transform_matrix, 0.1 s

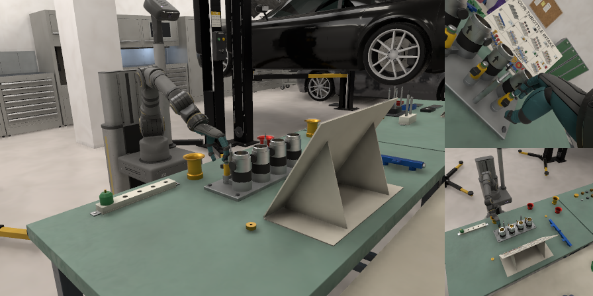R 624 -141 94, 23 -1 -97, 97 4 23, 37, tips 13 14 104, 18 63 106, 4 64 105. Base. Camera 1359 -859 419, -68 68 -28, 71 70 -4
matrix: -0.039 0.972 0.230 0.624 0.999 0.042 -0.009 -0.141 -0.019 0.229 -0.973 0.094; gripper: 0.037; thumb: 0.013 0.014 0.104; index: 0.018 0.063 0.106; middle: 0.004 0.064 0.105
base: 0.000 0.000 0.000

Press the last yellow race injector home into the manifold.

matrix: -0.039 0.977 0.208 0.623 0.999 0.041 -0.003 -0.142 -0.011 0.208 -0.978 0.099; gripper: 0.036; index: 0.017 0.062 0.106
